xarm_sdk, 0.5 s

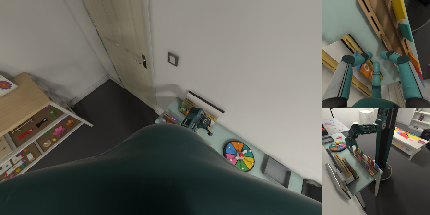R 370 -248 928, 3 -3 -100, 8 100 -3, 22, tips 0 -19 153, 17 10 153, -17 10 153. Base. Camera 93 6 1717, 46 4 -88, 9 -100 0
arm.set_servo_cartesian([370.4, -247.8, 927.9, -178.3, 1.8, 175.6])
arm.set_gripper_position(129)
arm.move_thumb(0.0, -19.4, 153.0)
arm.move_index(17.3, 10.0, 152.7)
arm.move_middle(-16.6, 9.6, 152.7)
base.move(0.0, 0.0, 0.0)

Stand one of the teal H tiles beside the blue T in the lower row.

arm.set_servo_cartesian([295.0, -201.2, 923.7, -178.3, 3.1, 175.9])
arm.move_thumb(0.0, -19.2, 152.9)
arm.move_index(16.7, 9.7, 152.5)
arm.move_middle(-16.5, 9.1, 153.1)
